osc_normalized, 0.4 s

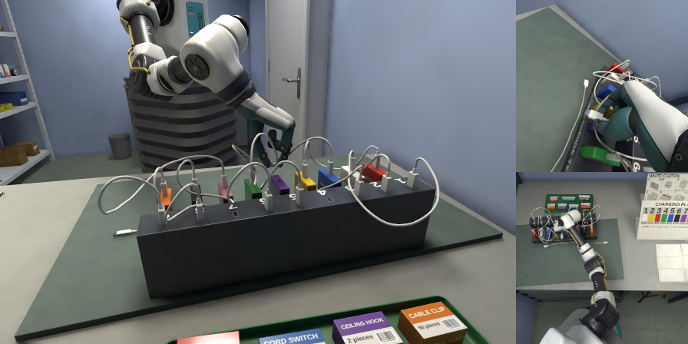R 576 -400 139, 0 0 -100, 76 65 0, 1, tips 16 37 123, 16 61 124, 7 45 62, -10 43 56, -22 42 51. Base. Camera 836 -881 347, -48 79 -39, 86 51 -2

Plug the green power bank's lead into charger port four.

[-0.118, 0.112, 0.176, -0.001, -0.001, -0.103, 1.00, 0.000, 0.005, -0.006, 0.000, -0.007, -0.003, 0.000, 0.000, 0.000, 0.000, 0.000, 0.000, 0.000, 0.000, 0.000, 0.000, 0.000, 0.000]
